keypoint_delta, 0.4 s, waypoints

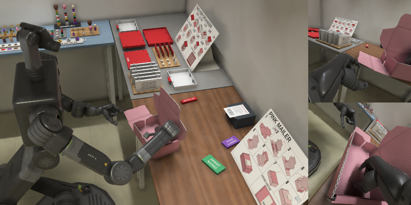R 41 1271 1184, 1 100 1, -25 -1 97, 25, tips 15 21 124, 14 77 125, 6 43 73, -9 40 65, -21 39 59. L -174 1279 1375, 76 56 -34, -55 26 -80, 37, tips 16 -9 126, 16 -79 128, 6 -44 73, -10 -40 65, -21 -39 58. Base. Camera 2088, 1 65 76, 100 -1 0

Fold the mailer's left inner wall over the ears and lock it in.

R499511498499499493497500501t500497500i501499500m500500500l500500500 L518497467532507548521463587t500510499i499475494m500500501r500500501l500500501
